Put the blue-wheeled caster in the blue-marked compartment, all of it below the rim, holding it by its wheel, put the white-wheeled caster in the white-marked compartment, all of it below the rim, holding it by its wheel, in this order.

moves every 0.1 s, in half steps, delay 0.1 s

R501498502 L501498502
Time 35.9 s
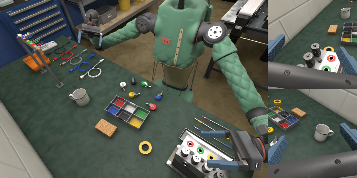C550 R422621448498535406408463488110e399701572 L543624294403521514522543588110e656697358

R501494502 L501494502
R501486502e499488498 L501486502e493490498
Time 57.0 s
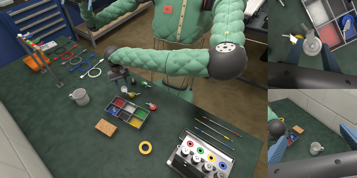C550 R421569448498535406408463488110e400648572 L471665389515595474406506467039e572582343

L518510425518484517500
L515508443515488513500
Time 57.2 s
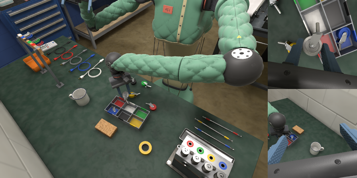C550 R421569448499535406408463488110e400648572 L473667380510598482408503461039e582585340

L508504468509494508500
hold
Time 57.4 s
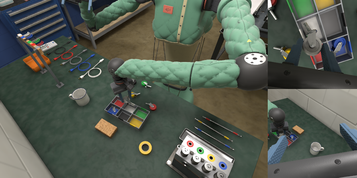C550 R421569448498535407408463488110e400648572 L474668374507599487409501458039e587587339

hold
hold
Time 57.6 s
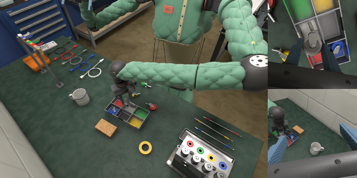C550 R421569448498535407408463488110e400648572 L474668374506599488409500458039e587587339

hold
hold
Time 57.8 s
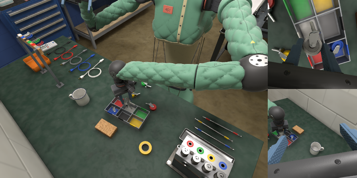C550 R421569448499535406408463487110e400648572 L474668374506599488409500458039e587587339

hold
L502516503
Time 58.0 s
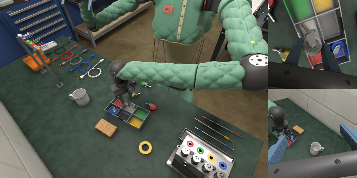C550 R421569448499535407408463487110e400648572 L474668374506599488409500458039e587587339

L502534503
L501542502500498500500
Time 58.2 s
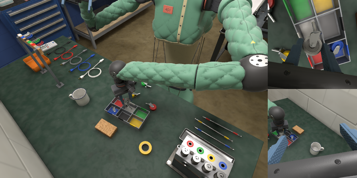C550 R421569448498535407408463487110e400648572 L474669374506599488409500458039e587588339

L502536499
L503530500
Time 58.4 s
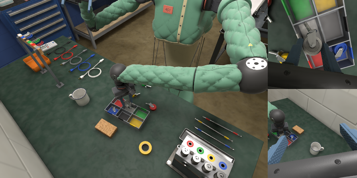C550 R421569448498535407408463488110e400648572 L474674374506599488410501457039e587591339

L504520502
hold
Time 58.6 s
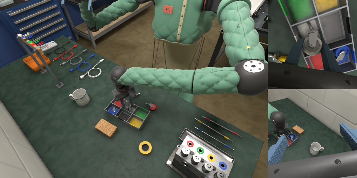C550 R421569448498535407408463488110e400648572 L474678374506599488410501457039e586593340

L503500500
hold
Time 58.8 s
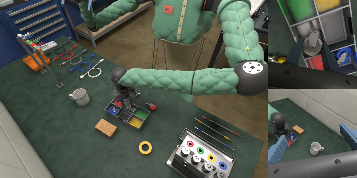C550 R421569448498535407408463488110e400648572 L474679374506599488410500457039e586593340

hold
hold
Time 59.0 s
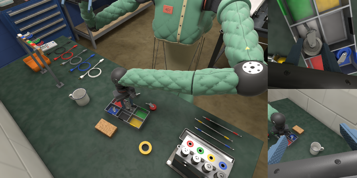C550 R421569448498535406408463488110e400648572 L474679374506599488410500457039e586594340

hold
L501496502500500500515
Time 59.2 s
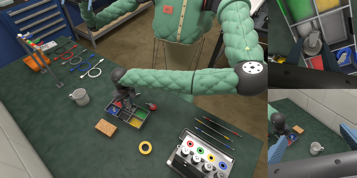C550 R421569448498535407408463488110e400648572 L474679374506599488410500457039e586594340

hold
hold
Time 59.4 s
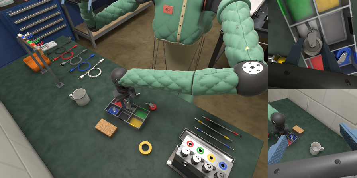C550 R421569448498535407408463488110e400648572 L474679374506599488410501457039e586594340

hold
hold
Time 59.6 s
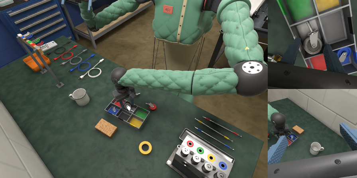C550 R421569448498535406408463488110e400648572 L474679374506599488410501457054e586594340

hold
hold
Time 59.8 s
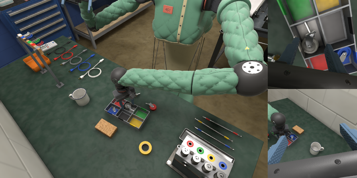C550 R421569448498535407408463488110e400648572 L474679374506599488410501457054e586594340

L504476502
L504450502
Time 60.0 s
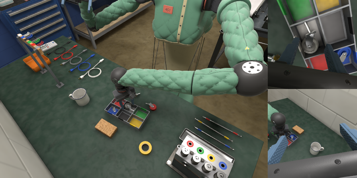C550 R421569448498535407408463488110e400648572 L474679374506599488410501457054e586593340

L509422506e505462496
L520410513e509452496
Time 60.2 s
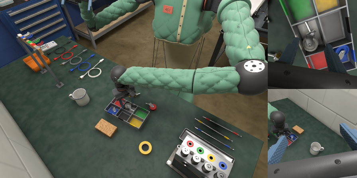C550 R421569448498535407408463488110e400648572 L474672375506599488410500457054e588589339

L534408522
L545416529
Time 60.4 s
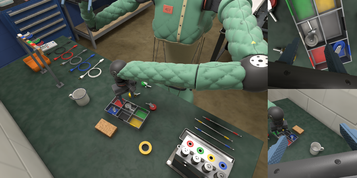C550 R421569448498535406408463488110e400648572 L476665375506599488410500457054e589586339

L543432527
L535450523
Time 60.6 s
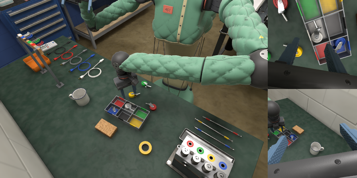C550 R421569448498535406408463488110e400648572 L481655379506599488410500457054e594579338

L523472513
hold
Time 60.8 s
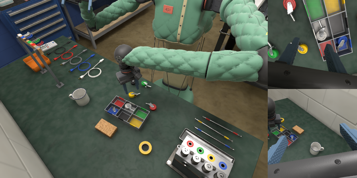C550 R421569448498535406408463488110e400648572 L484651381506599488410500457054e595578338

hold
hold
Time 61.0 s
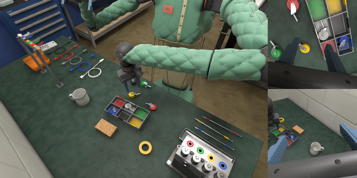C550 R421569448498535406408463488110e400648572 L484650381506599488410500457054e595578337

hold
hold
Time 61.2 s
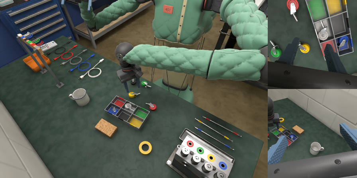C550 R421569448499535407408463488110e400648572 L484650381506599488410501457054e595578337

hold
hold
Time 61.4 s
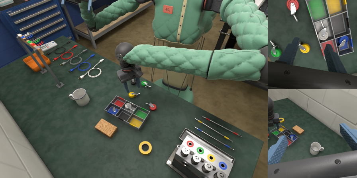C550 R421569448499535407408463487110e400648572 L484650381506599488410501457054e595578337

hold
hold
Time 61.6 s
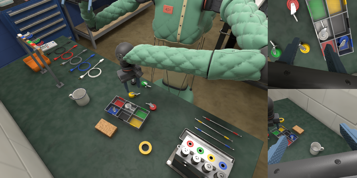C550 R421569448498535406408463488110e400648572 L484650381506599488410501457054e595578337

hold
hold
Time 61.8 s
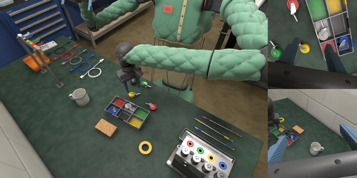C550 R421569448498535407408463488110e400648572 L484650381506599488410501457054e595578337

done
